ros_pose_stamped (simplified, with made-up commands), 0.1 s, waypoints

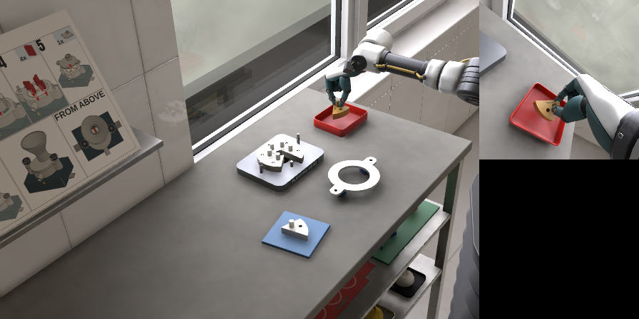R 473 -652 68, 0 0 -100, 90 -43 0, 0, tips 15 36 124, 17 57 126, 7 45 62, -10 42 56, -22 42 51. Base. Camera 272 897 972, 26 -78 -57, -96 -26 -8
pose: {position: {x: 0.4735, y: -0.6519, z: 0.0682}, orientation: {x: 0.847, y: 0.532, z: 0.001, w: 0.000}}
gripper: {position: 0.0000}
thumb: {thumb_x: 0.0154, thumb_y: 0.0360, thumb_z: 0.1243}
index: {index_x: 0.0168, index_y: 0.0572, index_z: 0.1257}
middle: {middle_x: 0.0066, middle_y: 0.0447, middle_z: 0.0624}
ring: {ring_x: -0.0097, ring_y: 0.0420, ring_z: 0.0561}
little: {little_x: -0.0220, little_y: 0.0418, little_z: 0.0506}
base: {forward: 0.0000, left: 0.0000, turn_left: 0.000}

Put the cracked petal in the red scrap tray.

pose: {position: {x: 0.4726, y: -0.6531, z: 0.0575}, orientation: {x: 0.847, y: 0.531, z: 0.001, w: 0.001}}
thumb: {thumb_x: 0.0162, thumb_y: 0.0504, thumb_z: 0.1191}
index: {index_x: 0.0178, index_y: 0.0429, index_z: 0.1204}
middle: {middle_x: 0.0066, middle_y: 0.0442, middle_z: 0.0631}
ring: {ring_x: -0.0098, ring_y: 0.0421, ring_z: 0.0560}
little: {little_x: -0.0216, little_y: 0.0418, little_z: 0.0505}
base: {forward: 0.0001, left: -0.0001, turn_left: 0.000}
